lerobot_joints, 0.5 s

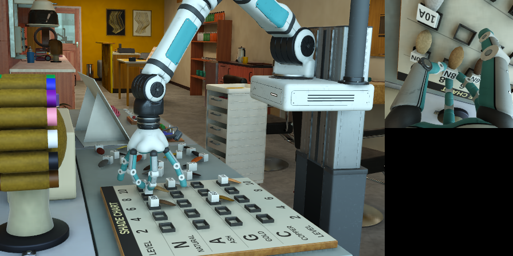R joints -28 50 94 0 35 -37, 558 269 59, 0 0 -100, 42 91 0, 25, tips 0 -21 145, 89 -29 145, 13 18 146, -10 14 144, -89 -29 145. Torso joints 835. Base. Camera 684 1479 433, -19 -96 -18, -98 19 2
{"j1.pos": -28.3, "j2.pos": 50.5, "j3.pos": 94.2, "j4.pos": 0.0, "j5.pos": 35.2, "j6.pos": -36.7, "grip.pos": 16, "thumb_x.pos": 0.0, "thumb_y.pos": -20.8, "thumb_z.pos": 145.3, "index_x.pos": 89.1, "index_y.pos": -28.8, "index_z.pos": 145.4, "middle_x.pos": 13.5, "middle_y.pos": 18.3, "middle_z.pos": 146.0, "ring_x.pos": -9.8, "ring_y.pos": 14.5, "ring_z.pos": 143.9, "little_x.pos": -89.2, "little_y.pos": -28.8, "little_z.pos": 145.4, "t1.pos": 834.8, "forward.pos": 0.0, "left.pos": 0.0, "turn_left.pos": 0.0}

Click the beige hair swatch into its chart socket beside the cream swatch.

{"j1.pos": -28.2, "j2.pos": 51.4, "j3.pos": 93.9, "j4.pos": 0.0, "j5.pos": 34.6, "j6.pos": -37.8, "grip.pos": 6, "thumb_x.pos": 1.0, "thumb_y.pos": -5.8, "thumb_z.pos": 137.3, "index_x.pos": 88.9, "index_y.pos": -28.9, "index_z.pos": 145.5, "middle_x.pos": 3.4, "middle_y.pos": 1.3, "middle_z.pos": 136.0, "ring_x.pos": -2.9, "ring_y.pos": 9.0, "ring_z.pos": 139.4, "little_x.pos": -89.1, "little_y.pos": -28.8, "little_z.pos": 145.4, "t1.pos": 834.8, "forward.pos": 0.0, "left.pos": 0.0, "turn_left.pos": 0.0}
